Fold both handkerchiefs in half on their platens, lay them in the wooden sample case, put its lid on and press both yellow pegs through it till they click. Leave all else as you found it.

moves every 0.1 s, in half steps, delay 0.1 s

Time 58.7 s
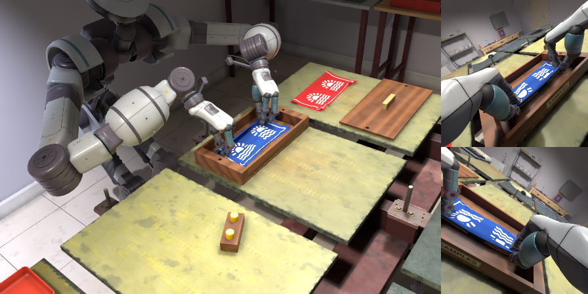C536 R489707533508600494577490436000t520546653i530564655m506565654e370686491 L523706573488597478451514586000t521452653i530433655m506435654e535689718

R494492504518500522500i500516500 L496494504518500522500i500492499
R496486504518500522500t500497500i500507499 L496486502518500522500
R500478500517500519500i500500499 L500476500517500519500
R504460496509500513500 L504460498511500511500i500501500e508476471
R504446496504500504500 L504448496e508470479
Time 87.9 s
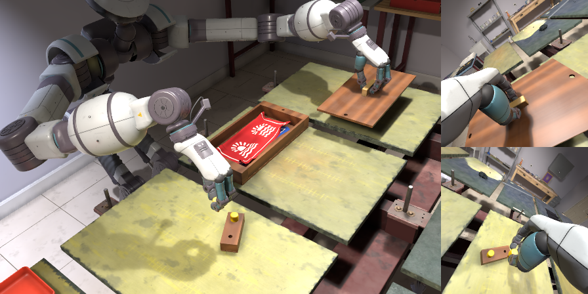C536 R483683452500600500564500423010t522542653i531576654m506570654e355661489 L608685579501600500422501563012t521459653i530426655m506426654e541672691

R471498536500494500500 L401496458e498508494
R471496534500494500500 L401494458500502502500e499506490
R469498534502494500500 L401496458e499502486
R469498534502492500500 L401496458e500502480
R471496536502492500500 L403496458e500500474
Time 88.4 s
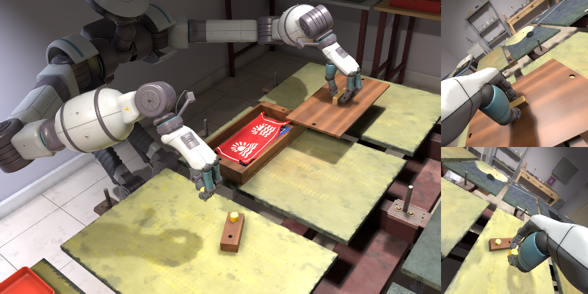C536 R475682460500600500568500426010t522542652i531575654m506570654e348661489 L584685568500600500423500563012t521459653i530426655m506426655e541674690

R471498534500494500500 L403496458e498500470
R471496534500494500500 L401494458e497502462
R469496536502494500500 L401494458e497500462
R469498536502494500500t500513496i499491497 L401498458e497496460
R471498534500494500500 L403496458
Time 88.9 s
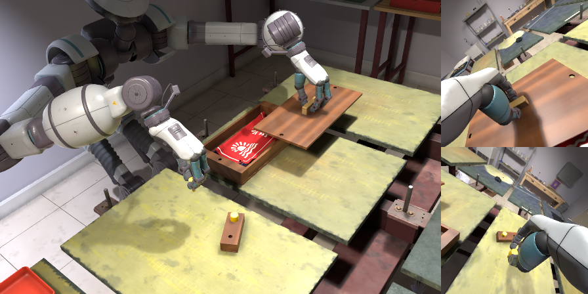C536 R467682471500600500573500431010t522542652i530575654m506570654e336662490 L555685555500600500423500563012t521459653i530426655m506426654e540674679

R471498534500494502500 L403494458500502500500
R471498534502494502500 L403494460
R471498536502492500500 L401496460e489494441
R473498532 L407498463e488494445
R476498526500496500500 L420504472e490498453
